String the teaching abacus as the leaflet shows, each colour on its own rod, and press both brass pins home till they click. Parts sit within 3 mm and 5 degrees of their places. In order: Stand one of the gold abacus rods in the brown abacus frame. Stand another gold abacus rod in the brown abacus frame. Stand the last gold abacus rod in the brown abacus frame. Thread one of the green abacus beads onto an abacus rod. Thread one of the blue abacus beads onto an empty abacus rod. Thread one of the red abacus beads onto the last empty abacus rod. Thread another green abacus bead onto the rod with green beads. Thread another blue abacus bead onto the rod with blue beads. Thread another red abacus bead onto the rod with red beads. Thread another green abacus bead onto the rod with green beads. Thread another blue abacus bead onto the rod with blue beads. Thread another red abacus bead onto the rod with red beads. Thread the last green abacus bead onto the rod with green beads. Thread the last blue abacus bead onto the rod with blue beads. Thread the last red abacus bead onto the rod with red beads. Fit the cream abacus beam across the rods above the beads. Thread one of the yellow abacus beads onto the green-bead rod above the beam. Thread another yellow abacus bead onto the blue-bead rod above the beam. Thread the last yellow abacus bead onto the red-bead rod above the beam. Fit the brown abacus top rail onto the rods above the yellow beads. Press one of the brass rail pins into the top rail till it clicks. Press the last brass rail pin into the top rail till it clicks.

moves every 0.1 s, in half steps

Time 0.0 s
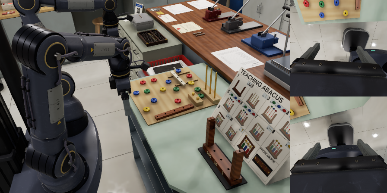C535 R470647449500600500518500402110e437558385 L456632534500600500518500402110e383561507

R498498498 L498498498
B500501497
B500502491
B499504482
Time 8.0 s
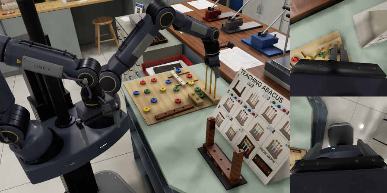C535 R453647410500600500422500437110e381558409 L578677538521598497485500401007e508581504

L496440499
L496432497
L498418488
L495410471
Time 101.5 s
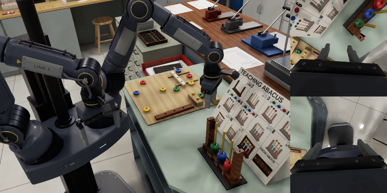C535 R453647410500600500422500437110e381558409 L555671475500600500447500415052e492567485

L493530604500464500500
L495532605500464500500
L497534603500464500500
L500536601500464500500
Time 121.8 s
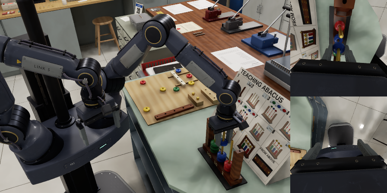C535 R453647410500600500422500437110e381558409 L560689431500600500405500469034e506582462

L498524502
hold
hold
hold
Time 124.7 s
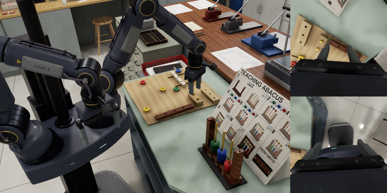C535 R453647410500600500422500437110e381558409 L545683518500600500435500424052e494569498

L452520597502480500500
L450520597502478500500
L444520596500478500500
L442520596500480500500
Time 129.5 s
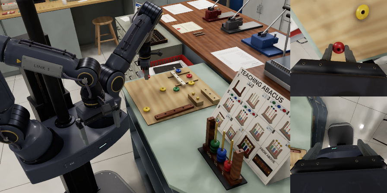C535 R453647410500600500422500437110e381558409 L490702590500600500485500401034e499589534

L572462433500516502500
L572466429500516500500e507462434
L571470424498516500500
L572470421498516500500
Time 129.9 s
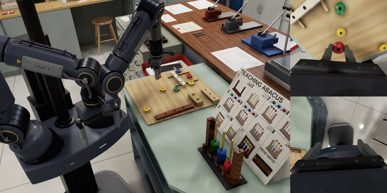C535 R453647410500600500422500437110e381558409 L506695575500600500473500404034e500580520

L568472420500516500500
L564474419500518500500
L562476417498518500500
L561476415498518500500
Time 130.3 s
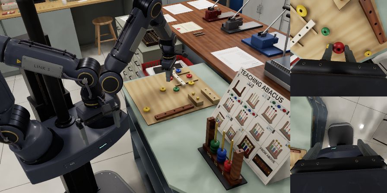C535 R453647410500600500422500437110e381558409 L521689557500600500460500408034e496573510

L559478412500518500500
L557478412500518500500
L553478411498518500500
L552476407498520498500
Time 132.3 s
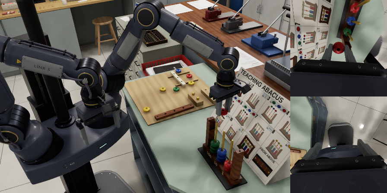C535 R453647410500600500422500437110e381558409 L563667450500600501411500455034e499572475

L505486395498516500500
L501490397500516500500
L496498400500514500500
L494506412500510500500
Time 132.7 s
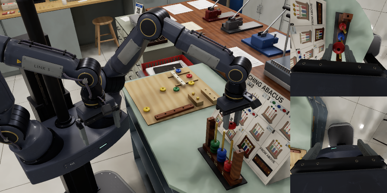C535 R453647410500600500422500437110e381558409 L564666427500600501406500466034e502578464

L495516444498508500500
L496522473
L497514493
L496504499
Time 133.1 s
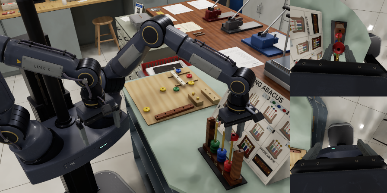C535 R453647410500600500422500437110e381558409 L564670419500600500405500469034e503581460

hold
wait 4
L496498501
hold
hold
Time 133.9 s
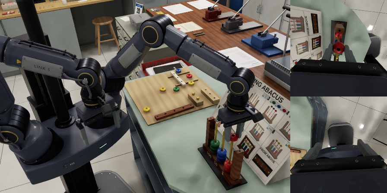C535 R453647410500600500422500437110e381558409 L563670419500600500405500469034e503581460

hold
L498510502
L498524502
L498536502
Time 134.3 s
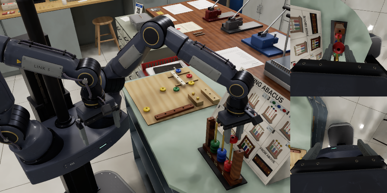C535 R453647410500600500422500437110e381558409 L563673419500600500405500469034e504582459

L498544502
L498562502
L498576500
L498568500
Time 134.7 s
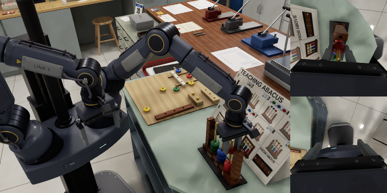C535 R453647410500600500422500437110e381558409 L563688419499600500405499469034e507587456

L498548502500500498518
L498522502
hold
hold
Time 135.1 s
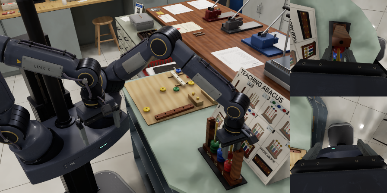C535 R453647410500600500422500437110e381558409 L564693419500600500405500469042e509590455

hold
hold
hold
hold
L498476500
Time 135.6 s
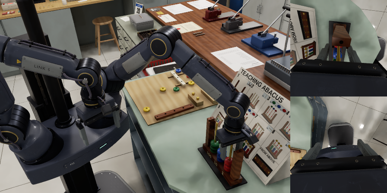C535 R453647410500600500422500437110e381558409 L564692419500600500405500469052e509590455

L498450502
L497422504500498500500
L496404510500494500500
L492398527500492500500e467454527
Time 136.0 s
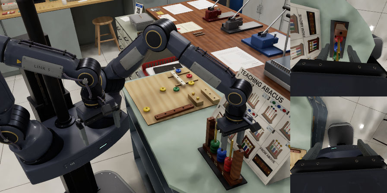C535 R453647410500600500422500437110e381558409 L563677420500600500406500467052e505583459

L486410546500492500500
L482434570500490500500
L479464590502488500500
L475492601502488500500
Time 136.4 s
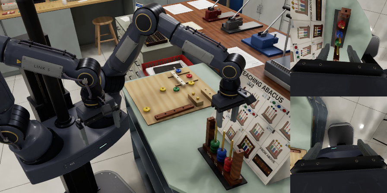C535 R453647410500600500422500437110e381558409 L560663435500600500408500460052e497572470

L475510603500490500500
L475520605500490500500
L475526603500488500500
L475530601500488500500
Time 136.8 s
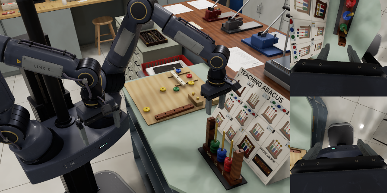C535 R453647410500600500422500437110e381558409 L555667458500600500412500452052e493567482

L476532599500488500500
L475534603502486500500
L476534599502486500500
L476534599500488500500
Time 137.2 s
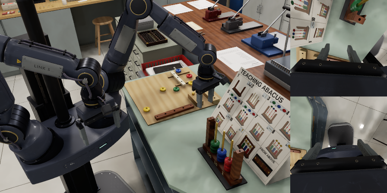C535 R453647410500600500422500437110e381558409 L550675480500600500417500444052e491566490

L475534601500488500500
L475534603500486500500
L475532601500486500500
L475532603502488500500
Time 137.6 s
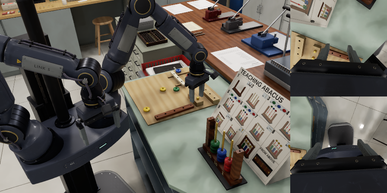C535 R453647410500600500422500437110e381558409 L545683502500600500423500436052e492567495

L475532603502488500500
L475530603500488500500
L475526603500488500500
L475524601500488498500
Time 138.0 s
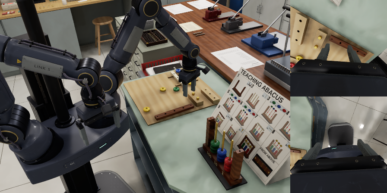C535 R453647410500600500422500437110e381558409 L540690524500600500429499429052e496571501

L473526603500488498500
L475524605502488500500
L475524605502488500500
L475522603500490500500e528538539
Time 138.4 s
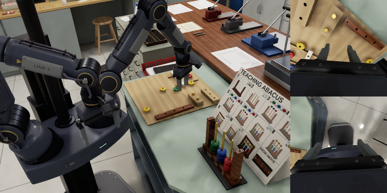C535 R453647410500600500422500437110e381558409 L535696547500600500436500423052e502577509

L475522601500490500500
L476526599502490500500
L478528588500492498500
L485532556500494498500
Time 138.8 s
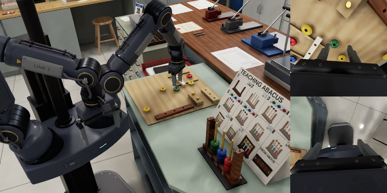C535 R453647410500600500422500437110e381558409 L530702568500600500442500419052e507587519

L492532527
L497518508
hold
hold
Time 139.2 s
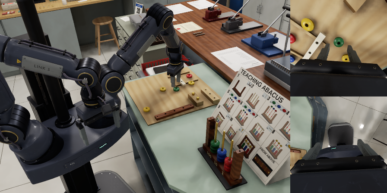C535 R453647410500600500422500437110e381558409 L529706572500600500443500418052e508590523

hold
hold
hold
L500498498
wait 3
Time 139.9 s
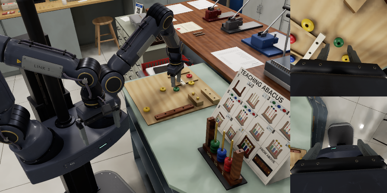C535 R453647410500600500422500437110e381558409 L529706572500600500443500418052e508590523

L498520500
L498540498
L500544500
L500534500500500500460
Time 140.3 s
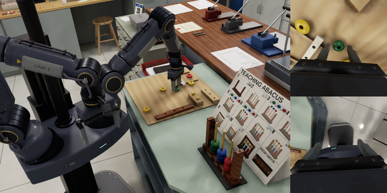C535 R453647410500600500422500437110e381558409 L529714572500600500443500418052e511595525

L498522500500500500460
L496508499500500500460
hold
L498500500
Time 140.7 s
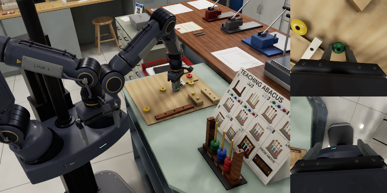C535 R453647410500600500422500437110e381558409 L529716572500600500443500418034e512597526

L498500500500500500463
hold
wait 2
L498480498
L500462490
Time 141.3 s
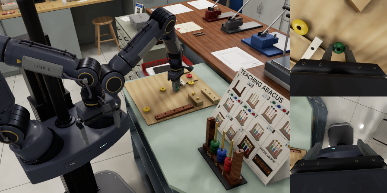C535 R453647411500600500422500437110e381558409 L529714571500600500443500418034e511596525

L506448464500504500500
L512448437500510500500
L516450415500512500500
L517456408500512500500
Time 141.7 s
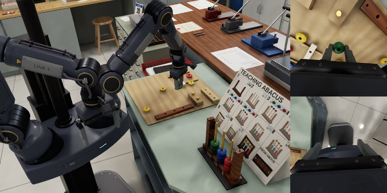C535 R453647410500600500422500437110e381558409 L532703557500600500437500422034e507585516

L518460404500514500500
L518462400500514500500
L519464398498514500500
L518464402498514500500
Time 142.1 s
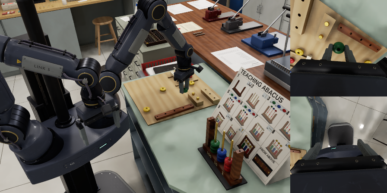C535 R453647410500600500422500437110e381558409 L537695535500600500429500429034e501575505

L518464400500516500500
L518464402500516500500
L518462400500516502500e475478468
L516462401498516502500e476482472
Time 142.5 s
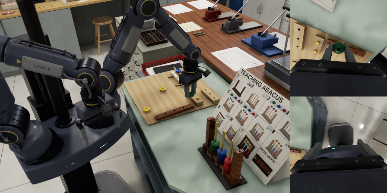C535 R453647410500600500422500437110e381558409 L541687513500600501421500438034e494569498

L518464402498516500500
L518464404500516500500
L518462400500516500500
L516460399498516500500
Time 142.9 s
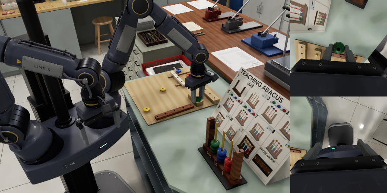C535 R453647410500600500422500437110e381558409 L546679491500600500414500448034e490566493

L516462401498516500500
L518462400500514500500
L516464401500514500500
L516462399498514500500
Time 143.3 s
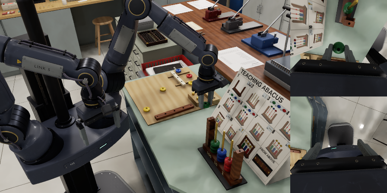C535 R453648410500600500422500437110e381558409 L550671469500600500409500458034e490566488

L518464402498514500500
L518470402500514500500
L515482409500512500500
L513494421500510498500
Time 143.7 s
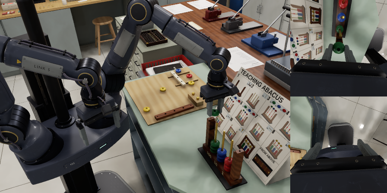C535 R453647410500600500422500437110e381558409 L555666449500600501406500467034e493568479

L508510451
L502520478498502500500
L499514494
hold
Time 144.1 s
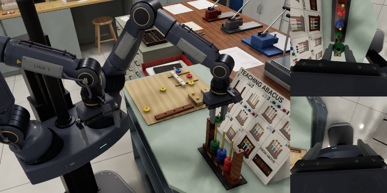C535 R453647410500600500422500437110e381558409 L556669444500600500405500469034e496571475

hold
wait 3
L495498503
hold
L498498502
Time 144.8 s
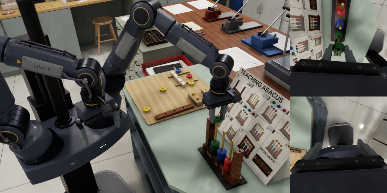C535 R453647410500600500422500437110e381558409 L556669444500600500405500469034e496571475

hold
hold
L498510500
L498524502
L498536502
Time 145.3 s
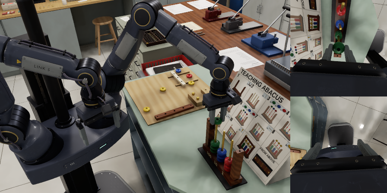C535 R453647410500600500422500437110e381558409 L556672444500600500405500469034e497571474

L498546500
L498562500
L498576502
L496568499
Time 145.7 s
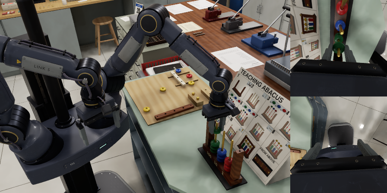C535 R453647410500600500422500437110e381558409 L556686444500600500405500469034e502576470

L496546499500502498518
L498522502
L498504502500500500500
hold
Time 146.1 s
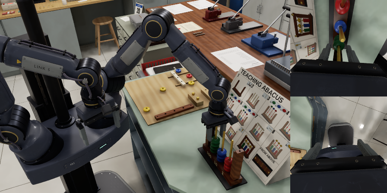C535 R453647410500600500422500437110e381558409 L556693444500600500405500470052e505579468

hold
hold
hold
hold
L498476500
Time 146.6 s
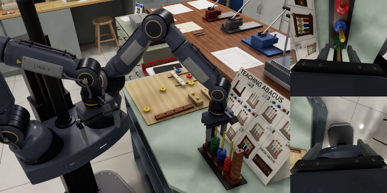C535 R453647410500600500422500437110e381558409 L555692444500600500405500469052e505579468

L498450500e479478507
L498420502500496500500
L499400504498490500500
L506394515498480500500
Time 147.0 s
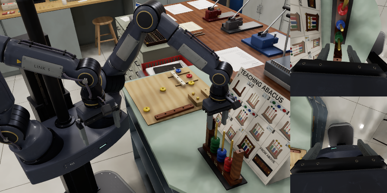C535 R453647410500600500422500437110e381558409 L556674445500600499407500464052e498573473

L514396529498470500500
L522418550498466498500
L531438574498464498500
L534466591498462500500
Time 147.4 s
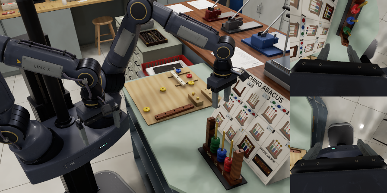C535 R453647410500600500422500437110e381558409 L561659455502600498417500444052e493568481

L533488599496462497500
L528504600498464498500
L523512597498464498500
L520518590498462498500
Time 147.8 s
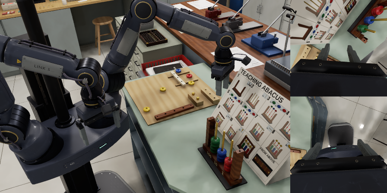C535 R453647410500600500422500437110e381558409 L568659479504600497439500421052e494568486

L517520592499462496500
L515524592499464496500
L511526591499462496500
L510526591499462496500
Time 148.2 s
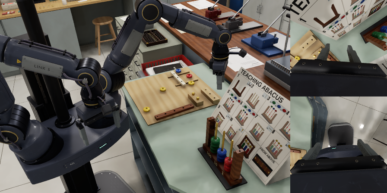C535 R453647410500600500422500437110e381558409 L571665499507600497464500407052e498571489

L506524586501464496500
L504526588501462496500
L502528587499462496500
L500526587499462496500
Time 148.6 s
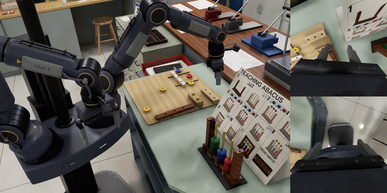C535 R453647410500600500422500437110e381558409 L573671518510599499492500400052e502574492

L496526586501462496500e527524508
L494526584501464496500
L494526586501462496500
L492524588501462496500
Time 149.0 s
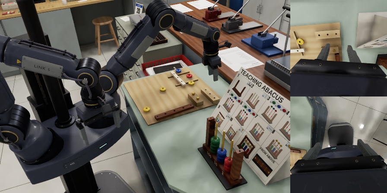C535 R453647410500600500422500437110e381558409 L572678537513599502521500402052e508580496

L488526587503462496500
L486524589503462496500
L484524587501464496500
L482524586501464496500
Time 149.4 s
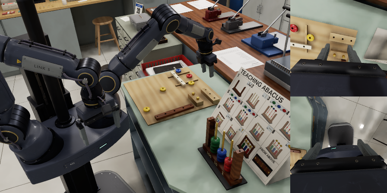C535 R453647410500600500422500437110e381558409 L569684556514599507548500412052e513586502

L477524590503462496500
L476522587503462496500
L473522589503462496500
L469522590502462498500
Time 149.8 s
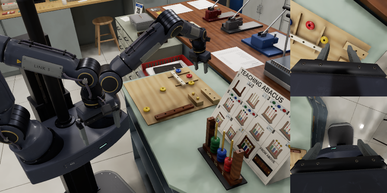C535 R453647410500600500422500437110e381558409 L564689576513598512571500429052e517594510

L467520590502464498500
L465520592505464497500
L461520593505462497500
L454520594504462499500
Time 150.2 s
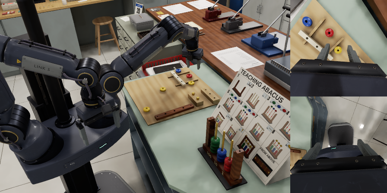C535 R453647410500600500422500437110e381558409 L556694596510598518588500452052e519604520

L452520594502464498500e500554553
L448520595504464499500e495556556
L444522594504464499500e486556561
L441524590504466499500e480556560
